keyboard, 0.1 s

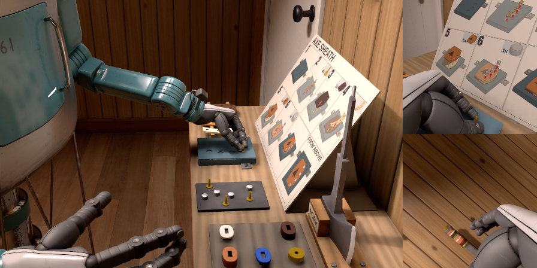R -75 299 387, 65 -9 75, 75 -5 -66, 96, tips 15 -12 123, 21 106 124, 4 106 125. L 97 517 960, 55 72 -42, -57 -4 -82, 0, tips 15 -36 125, 16 -57 126, 6 -44 71. Base. Camera 552, 0 45 89, 100 1 0

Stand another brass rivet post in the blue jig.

L> z7 index 0 1 0
